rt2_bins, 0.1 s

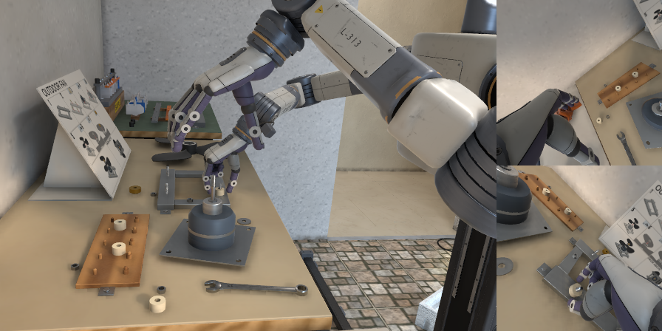R 520 -210 31, 0 0 -100, 99 15 0, 21, tips 15 22 124, 15 72 126, 7 44 65, -10 42 58, -22 41 53. L 567 187 258, 0 0 -100, -100 0 0, 96, tips 15 12 123, 21 -106 124, 4 -106 125, -13 -107 122, -28 -104 102. Base. Camera 625 777 414, -16 -94 -31, -99 15 6

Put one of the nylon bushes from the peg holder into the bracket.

0 128 128 129 128 128 128 199 128 128 128 128 128 128 128 128 129 128 128 128 128 128 129 128 128 128 128 128 128 0 128 128 128 128 128 128 128 128 128 128 128 128 128 128 128 128 128 128
